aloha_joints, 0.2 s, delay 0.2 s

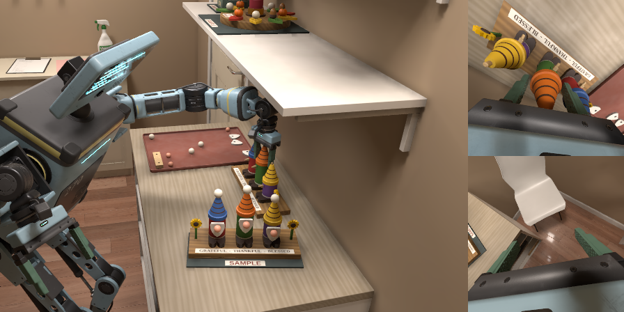R joints 151 101 -82 134 -93 98 -136, 367 -471 267, 55 -14 -82, -25 -97 0, 110. L joints 123 43 -85 66 -91 98 -104, 627 364 134, 0 0 -100, -80 61 0, 66. Torso joints 373. Base. Camera 840 -1062 920, -20 86 -48, 97 25 5
[2.144, 0.745, -1.486, 1.146, -1.586, 1.703, -1.818, 0.60, 2.637, 1.768, -1.439, 2.344, -1.622, 1.709, -2.367, 1.00, 0.373, 0.000, 0.000, 0.000]

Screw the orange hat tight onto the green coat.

[2.130, 0.748, -1.460, 1.151, -1.598, 1.707, -0.895, 0.60, 2.637, 1.768, -1.439, 2.345, -1.622, 1.709, -2.367, 1.00, 0.373, 0.000, 0.000, 0.000]
